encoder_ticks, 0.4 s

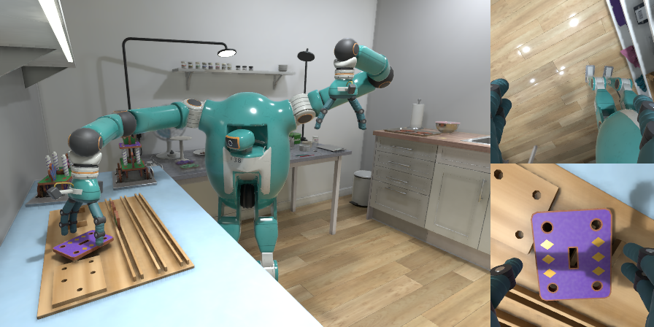R joints 81 58 -66 54 82 -80 131, 626 -411 58, 15 -8 -99, -46 -89 0, 106, tips 0 -62 145, 12 61 147, -12 61 147. L joints 139 99 -99 121 -57 100 -41, 316 313 299, 0 0 -100, 0 -100 0, 126, tips 0 75 145, 12 -74 147, -12 -74 147. Torso joints 476. Base. Camera 1286 15 414, -97 -2 -25, -2 100 0
2973,2712,1301,2667,2982,1132,3534,106,0,-62,145,12,61,147,-12,61,147,3626,3174,924,3424,1401,3184,1585,126,0,75,145,12,-74,147,-12,-74,147,476,0,0,2048

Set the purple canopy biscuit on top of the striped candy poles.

2955,2710,1294,2665,2985,1160,3532,106,0,-62,146,12,61,147,-12,61,147,3624,3174,923,3423,1400,3183,1584,126,0,75,145,12,-74,147,-12,-74,147,477,0,0,2048
